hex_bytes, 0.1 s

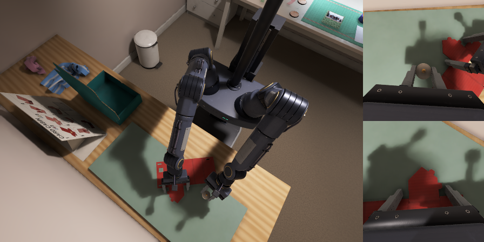R 0 994 67, 5 88 -47, -99 0 -11, 104. L 145 937 37, -39 85 -36, -68 -1 73, 36. Base. Camera 1025, 2 91 41, 100 -3 0

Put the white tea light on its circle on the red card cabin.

800800800800800800009800800800800800800C0D800800800
